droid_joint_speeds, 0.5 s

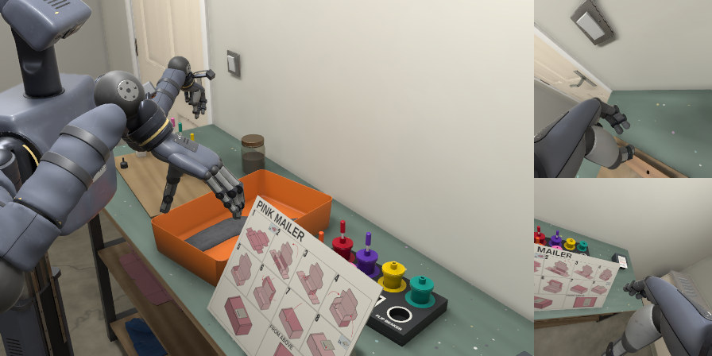R joints 89 54 -50 122 -99 100 -132, 459 -200 1321, 0 0 -100, 97 26 0, 96, tips 15 -12 123, 21 106 124, 4 106 125, -13 107 122, -28 104 102. L joints -20 46 96 72 14 -82 6, 21 864 1070, 1 0 -100, 4 -100 0, 24, tips 15 -27 125, 24 -67 125, 6 -66 125, -10 -41 66, -21 -39 60. Torso joints 832. Base. Camera 792 -974 1783, -24 86 -44, 96 26 -2

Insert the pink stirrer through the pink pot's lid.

[0.00, 0.00, 0.00, 0.00, 0.00, 0.00, 0.00, 0.00, 0.000, 0.000, 0.000, 0.000, 0.000, 0.000, 0.000, 0.000, 0.000, 0.000, 0.000, 0.000, 0.000, 0.000, 0.000, -0.33, 0.30, 0.51, -0.82, -0.17, 0.37, -0.01, 0.75, 0.000, 0.000, 0.000, 0.000, 0.000, 0.000, 0.000, 0.000, 0.000, 0.000, 0.000, 0.000, 0.000, 0.000, 0.000, 0.000, 0.000, 0.000, 0.000]
